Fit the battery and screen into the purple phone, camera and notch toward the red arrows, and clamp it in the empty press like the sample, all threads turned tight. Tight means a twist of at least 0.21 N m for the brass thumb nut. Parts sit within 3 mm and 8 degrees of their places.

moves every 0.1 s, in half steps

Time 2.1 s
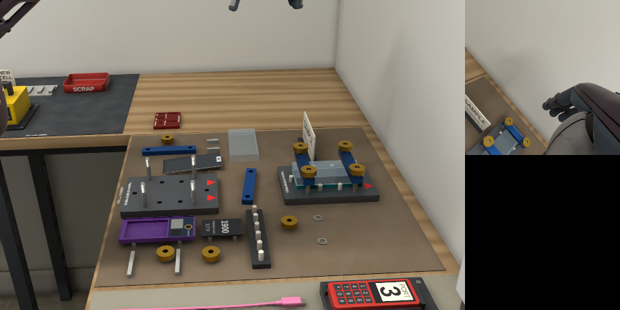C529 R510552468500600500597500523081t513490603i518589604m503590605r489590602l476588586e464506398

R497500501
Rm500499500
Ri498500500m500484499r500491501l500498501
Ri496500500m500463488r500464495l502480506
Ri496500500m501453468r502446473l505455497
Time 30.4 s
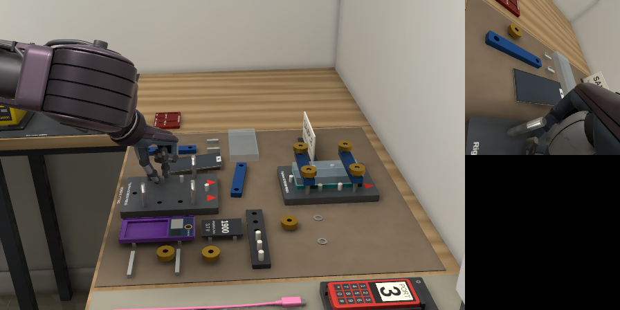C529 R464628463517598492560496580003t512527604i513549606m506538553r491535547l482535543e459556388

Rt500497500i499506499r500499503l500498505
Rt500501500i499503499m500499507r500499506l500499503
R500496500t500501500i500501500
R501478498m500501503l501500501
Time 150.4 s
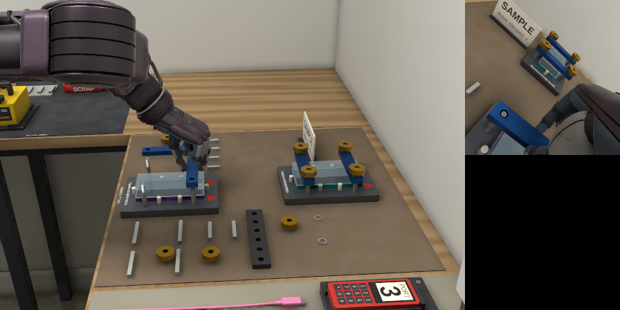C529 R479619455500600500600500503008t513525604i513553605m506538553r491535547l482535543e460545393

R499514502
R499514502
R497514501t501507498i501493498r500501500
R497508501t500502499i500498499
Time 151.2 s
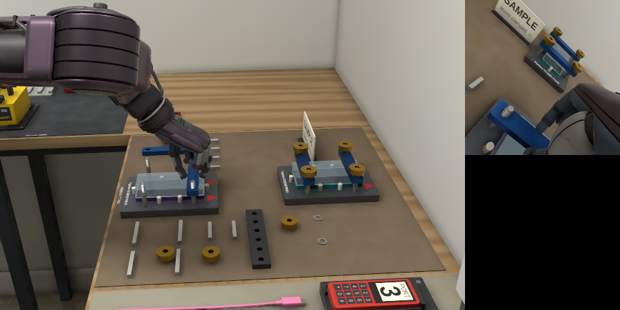C529 R479622455500600500600500503011t513523604i513556605m506538553r491535547l482535543e460547394

Ri500503500m500498506r500499503l500498505
Rt500499500m500499507r500499506
R499496502t500499500i500501500m499500505l500499502
R497480505500496500500m499500504l501500501
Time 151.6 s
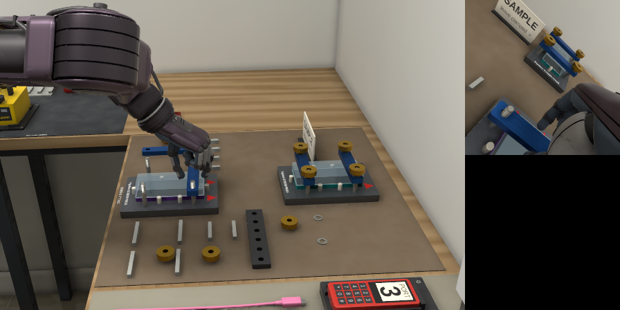C529 R479622455500600500600500503016t512519604i513560605m506536560r492534553l482533548e460547394

R495464511500488500500r500500502l501500501e495474497
R490460522500476500500
R487468533500464500500l500500501
R485480542500458500500r500500501l500500502
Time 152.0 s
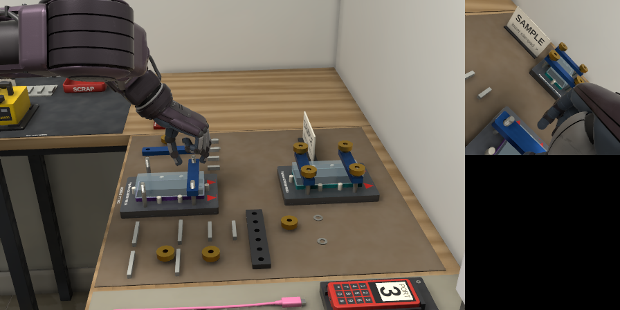C529 R478616459500600500599500517017t512518604i513561605m505536562r492534555l482533549e459543393

R485488542500458500500
R485494542500458500500
R485498542500456500500e502510501
R485500542500456500500e503512504
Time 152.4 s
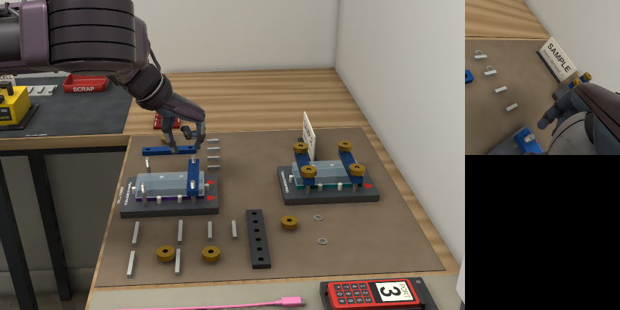C529 R475614465500600500591500540017t512518604i513561605m505536562r492534556l482533550e460542394

R485502542500456500500
R484502543500456500500
R482504543500456500500
R483506541500458500500
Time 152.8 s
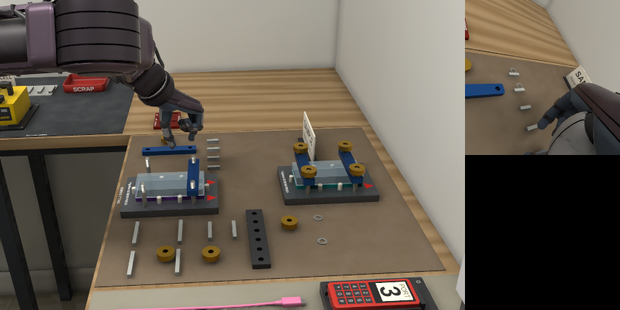C529 R473615474500600499573500568017t512518604i513561605m505536562r492534556l482533550e461543397

R486506540502458501500
R485508542502456501500e504488529
R485508542500456500500e505496531
R485510542500456500500e506504529
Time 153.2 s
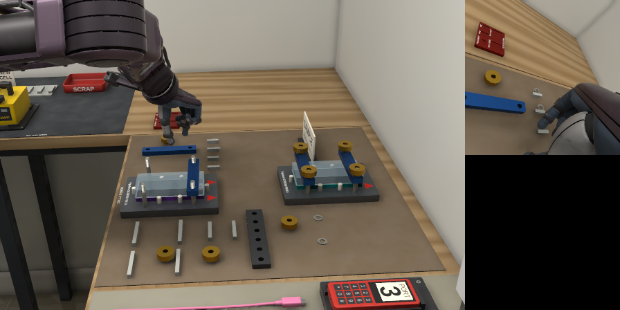C529 R470617482500600500551500586017t512518604i513561605m505536562r492534556l482533550e462542402

R485510542500458500500e506506529
R485512542501456498500e506506534
R485514542501456498500e506514534
R485518542500456500500e506524534
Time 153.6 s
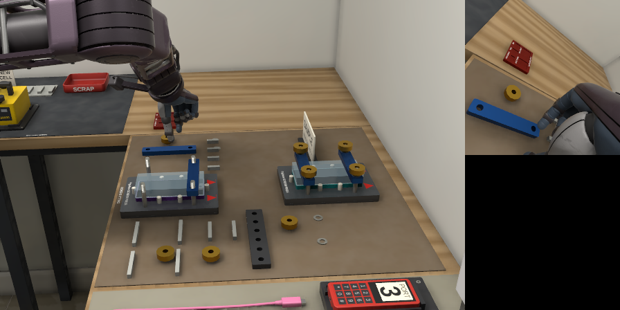C529 R468619490500600500524500597017t512518604i513561605m505536562r492534556l482533550e463543409

R483520541500458500500e506532529
R485526537500460500500
R487530532503466499500
R490522522503478499500
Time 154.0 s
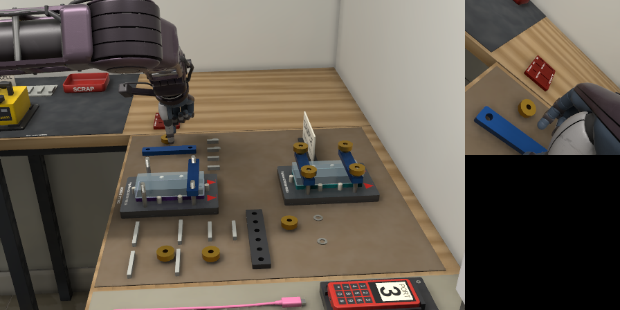C529 R465624497500600500498500600017t512518604i513561605m505536562r492534556l482533550e464549415

R494510508
hold
hold
hold
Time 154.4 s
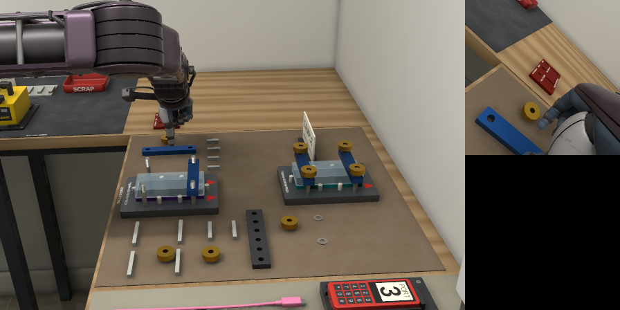C529 R465625498500600501494499600017t512518604i513561605m505536562r492534556l482533550e464551416

hold
hold
R498500499498500499500
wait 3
R497512501
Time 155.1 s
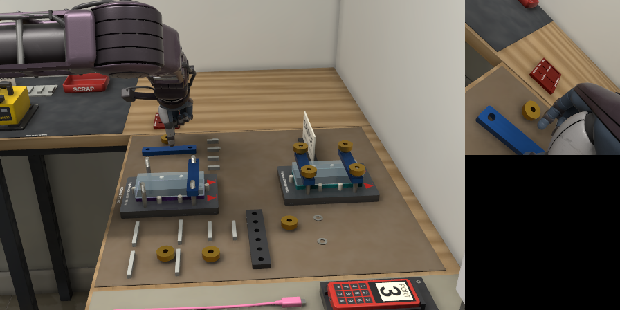C529 R465626498500600500494500600017t512518604i513561605m505536562r492534556l482533550e464551416

R499524502
R498532499
R500530500
R498520499
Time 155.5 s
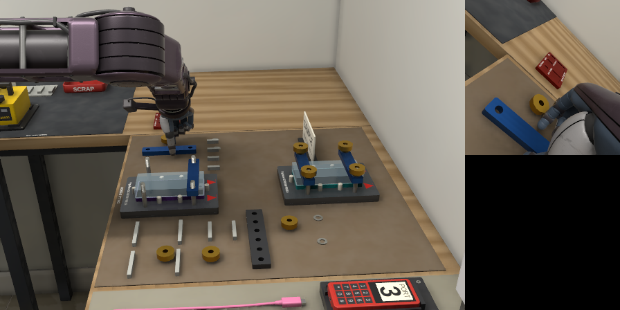C529 R465631498500600500494500600017t512518604i513561605m505536562r492534556l482533550e464554417

R497508501
hold
Rt500505500i500495500
hold
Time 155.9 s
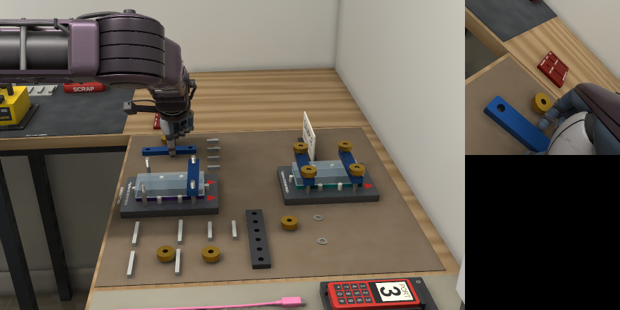C529 R465632498500600500494500600014t512521604i513559606m505536562r492534556l482533550e464555417

Ri500495500
Rt500504500i500494500
Rt500504500
Ri500494500
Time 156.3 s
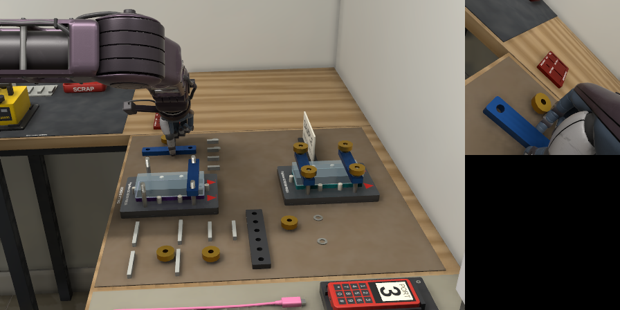C529 R465632498500600500494500600008t512524605i513555606m505536562r492534556l482533550e464555417

Ri500495499
Rt501506498i502491497m500501499r500500499l500500499
Rt501512496i502487495m500500497r500500497l501500498
Rt501513496
R497496501t501514496m500500497l501500498
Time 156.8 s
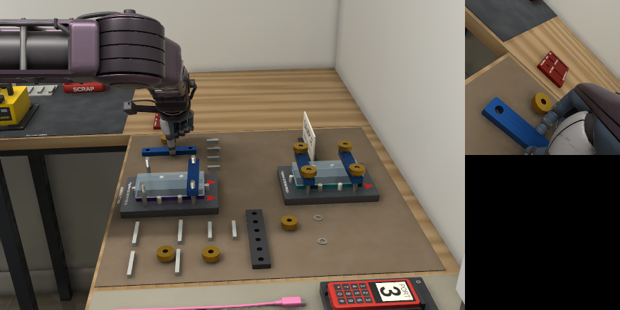C529 R465632498500600500494500600007t513524604i513552605m505536560r492534553l482533549e464555417

R497482501500498500500i502488496m500500497r500500498l501500498
R498466499500496500500r500500498
R497454488500486500500m500500497r500500498l500500498
R494448475500474500500
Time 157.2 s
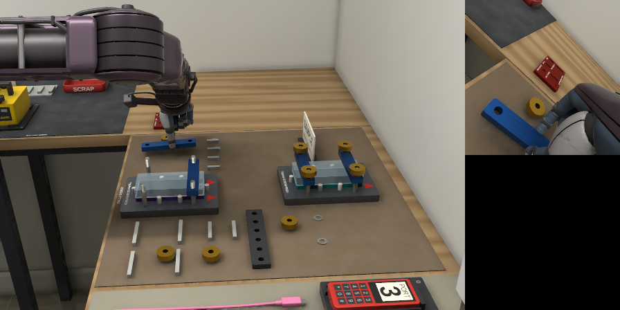C529 R465628498500600500493500600007t512524604i513552605m505537557r492533552l483533547e464553415

R491454467500464500500m500500498r500500498l500500498
R490464464500460500500m500500498r500500498
R491474463499458502500e497510468
R491476463500458500500
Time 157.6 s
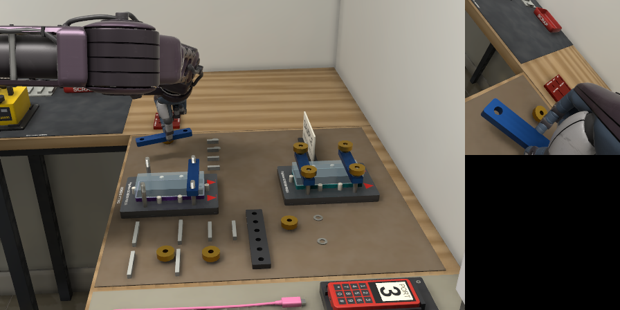C529 R464620490500600500467500594007t512524604i513552605m505537554r492533549l482533545e464554408

R491478463500458500500m500501499r500501499l500501499
R491482463500458500500
R492484461500458500500
R492484461500458500500
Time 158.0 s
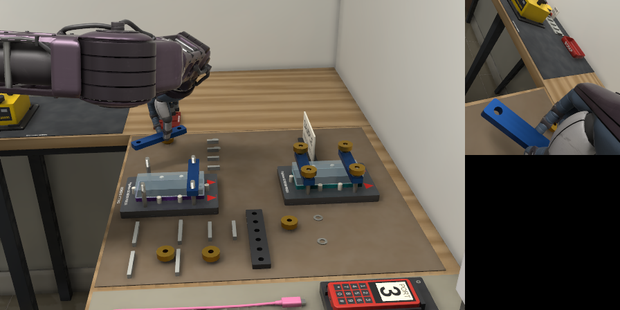C529 R462616484500600500445500583008t512524604i513552605m505538553r492534548l482534544e463556403

R491486463500460500500r500501499l500501499
R491486463500458500500
R491490463498458499500e500494496
R494490462498458499500
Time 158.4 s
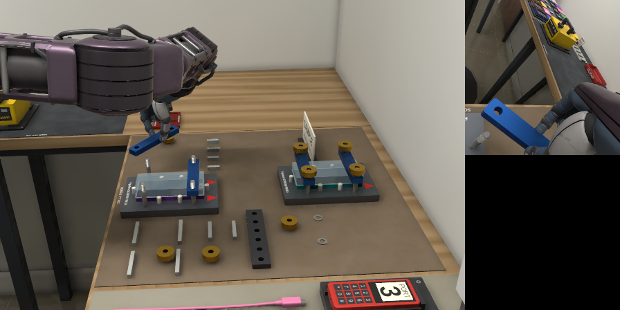C529 R461614475500600501422500562008t512524604i513552605m505538553r492535547l482535543e462556401

R493490464498460499500r499501499
R491490463499460502500e501490498
R491494463500458500500
R491494463500458500500
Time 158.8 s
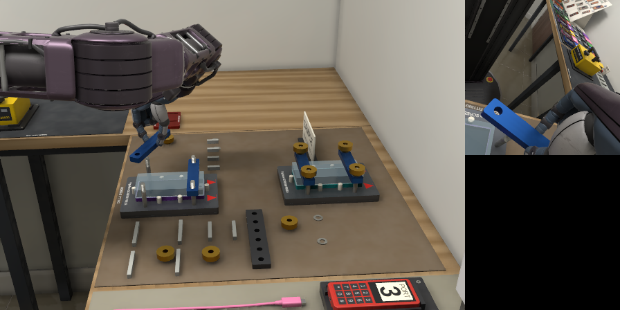C529 R460612468500600501408500539008t512524604i513552605m505538553r491536547l482535543e462554400

R491496463498458499500
R491498463498460499500
R491502463498460499500
R491506463500460500500e499442511
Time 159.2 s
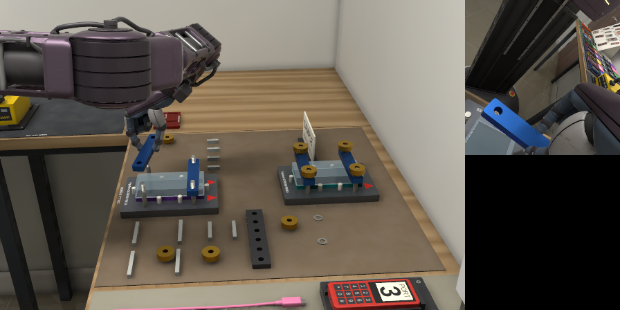C529 R458612460500600501401500513008t512524604i513552605m505538553r491536547l482535543e462553400

R492512470500468500500e500446515
R495518478500476500500e500470513
R496516489498486499500e501494507
R497508496e501496507
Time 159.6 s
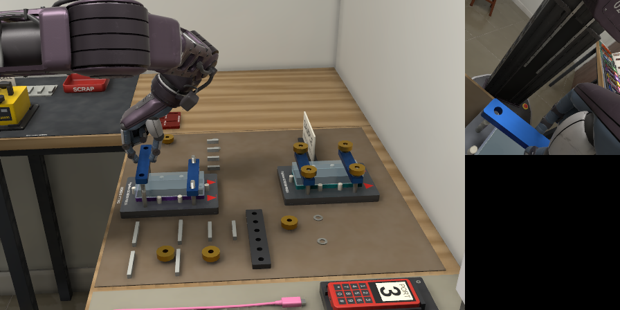C529 R458615456500600501400500495008t512524604i513552605m505538553r491536547l482535543e462546402

Re500500500
R497498501
hold
hold
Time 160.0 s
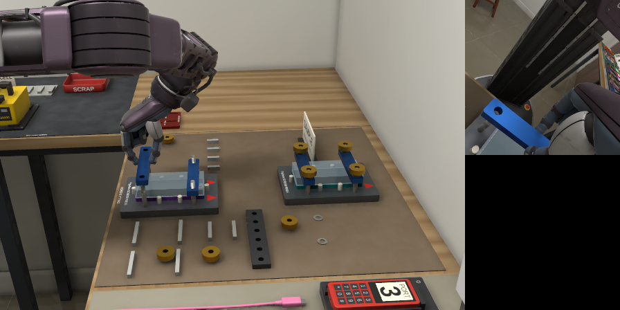C529 R458615455500600500400500494008t512524604i513552605m505538553r491536547l482535543e462546402

R498502504496504498500
R497504505492504498500e501490516
R498506504
R498504504496502498500e500486513
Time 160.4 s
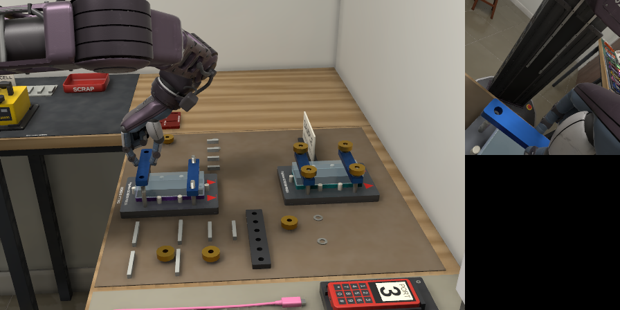C529 R458616456501600497400501496008t512524604i513552605m505538553r491536547l482535543e463545405

R497504501e499488506
R496502500e499492502
R497502501
R500502500
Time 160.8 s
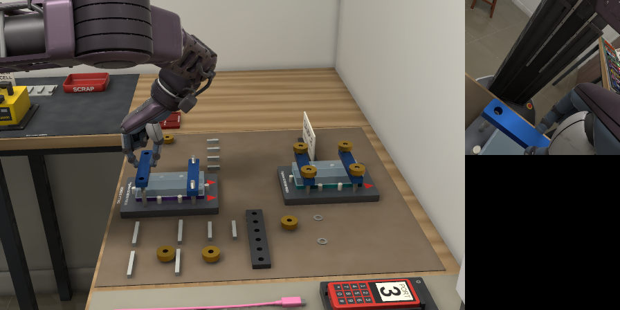C529 R458617456501600497400501497008t512524604i513552605m505538553r491536547l482535543e463544406

hold
R497502501
R497502501t503514496i502489497
R497502501
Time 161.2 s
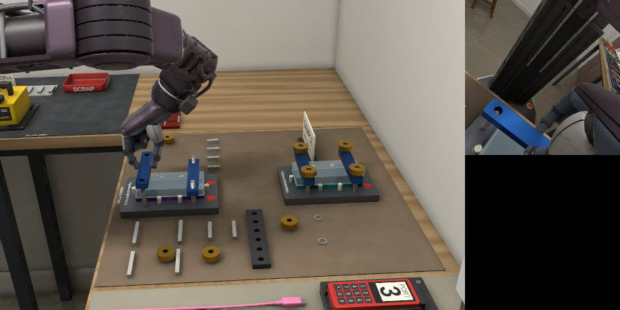C529 R458618456501600496400501497008t512525604i513552605m505538553r491536547l482535543e463544406

hold
R497500501
hold
hold
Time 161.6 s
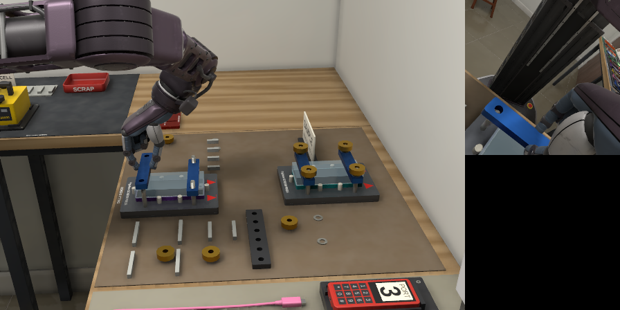C529 R458618456501600496400501497007t513525604i513553606m505538553r491536547l482535543e463544406

R497504501
R497510501
R497514501
R497516501
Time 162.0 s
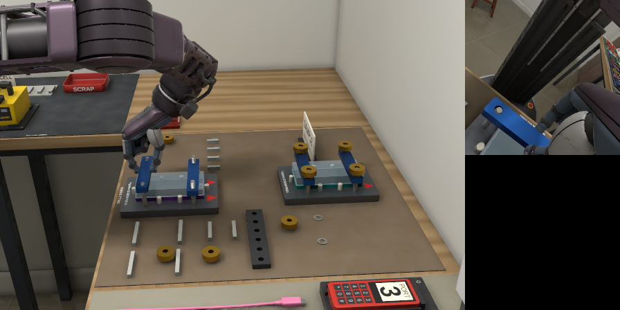C529 R458620456501600496400501497007t513525604i513553606m505538553r491536547l482535543e463545406

R497516501
R497514501t501510497i501490497
R497508501t500503499i500497499
Rt500499500i500501500
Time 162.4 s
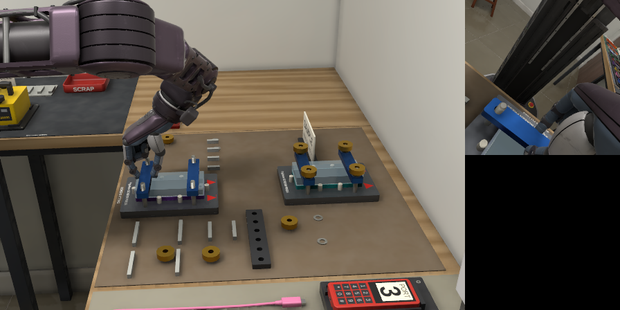C529 R458622456501600496400501497008t513525604i513553606m505538553r491536547l482535543e463547407

Rt500497500i500503500
Rt500495500i500505500
Rt500494500i500507500m500498503r500500503l500500502
Rt500497500i500504500m500499506r500499503l500499503
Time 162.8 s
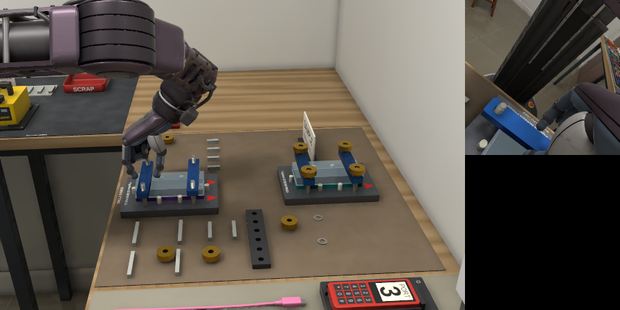C529 R458622456501600496400501497016t513519604i513560606m505536555r491535548l482535544e463547407

Rm500499507r500498506l501498505
R500496500m500500505r500500504l500499503
R504482497500506500500m500500504r500500503l500500503
R506468496500510500500m500500502r500500502l500500501
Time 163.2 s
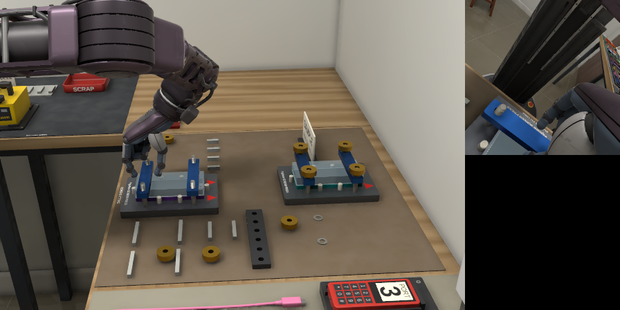C529 R458621455501600496400501499017t513519604i513560606m505536561r491535553l481533548e463547406

R505472498r500500502l500500501
Rm500501501l501500501
R499496502r500500501
hold
Rr500499501l500500501
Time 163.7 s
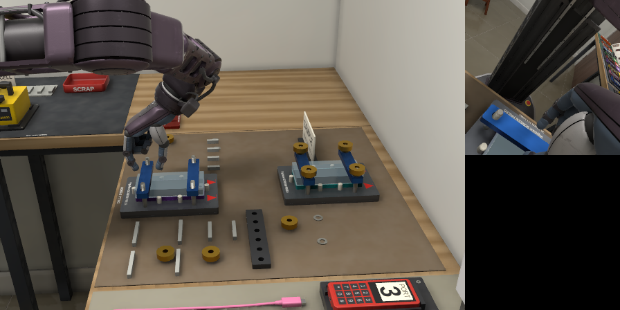C529 R459618455501600496400501501017t513519604i513560606m505537563r491534556l482533550e463545404

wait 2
Rt500497501i499504501
Rt500488502i499513501
Rt500478500i499522499
Rt500475498i500523497
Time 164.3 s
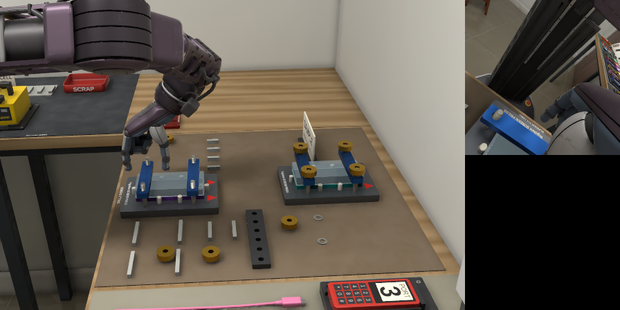C529 R459618455501600496400501501034t513508606i512573607m505537563r491534556l482533550e463545404

hold
Rt500490498i501508498
hold
hold
hold
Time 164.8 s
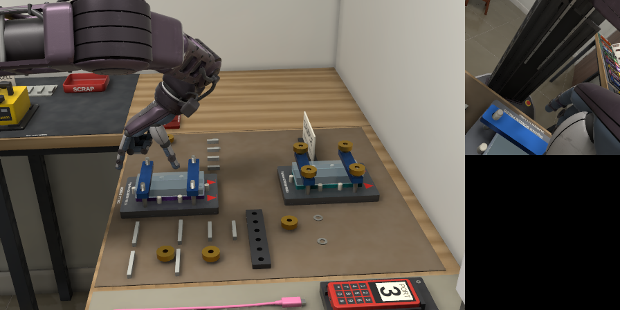C529 R459618455501600496400501501060t512490603i513589604m505537563r491534556l482533550e463545404

R509490495500512500500t500505501i499494501e497492488
R519482491500524500500t500510499i499486495e495490478
R531482486500534500500t500512495i500484489e492488470
R534490483500540500500t500513488i501487487
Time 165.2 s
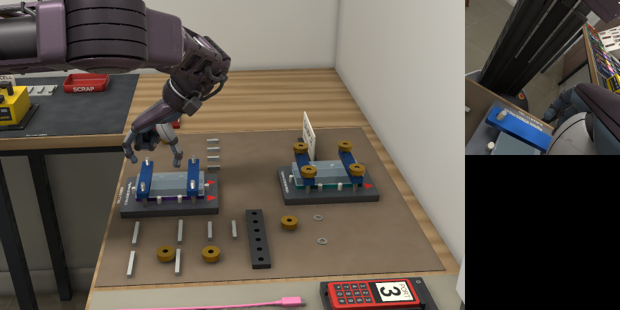C529 R463615453500600496401501517040t513501601i513572597m505537563r491534556l482533550e462544401

R540496481501544498500t500511488i501490492
R542496482501544498500t501511491i501490497
R540498481500544500500t501511496
R539500483500544500500t501509499i501495500
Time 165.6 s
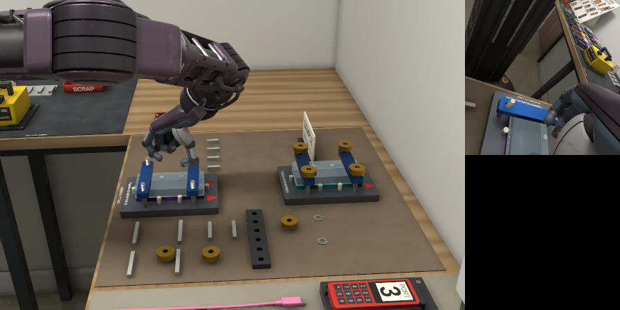C529 R470615450500600497409501542023t514514591i514562592m505537563r491534556l482533550e460545394

R539502483500544500500t500504500i500497500
R539502483501544498500i500498500
R540502481501544498500
R540504481501544498500t500502500e487518465
